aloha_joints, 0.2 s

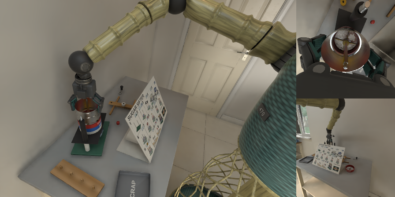R joints 105 18 52 84 -70 -59 -51, 834 -33 224, 1 1 -100, -96 -28 -1, 106. Torso joints 796. Base. Camera 488 408 720, 12 -78 -61, -96 -26 14
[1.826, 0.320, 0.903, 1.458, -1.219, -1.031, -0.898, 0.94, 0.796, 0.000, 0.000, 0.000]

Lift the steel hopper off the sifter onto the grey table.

[1.870, 0.336, 0.929, 1.474, -1.195, -1.079, -0.905, 0.86, 0.796, 0.000, 0.000, 0.000]
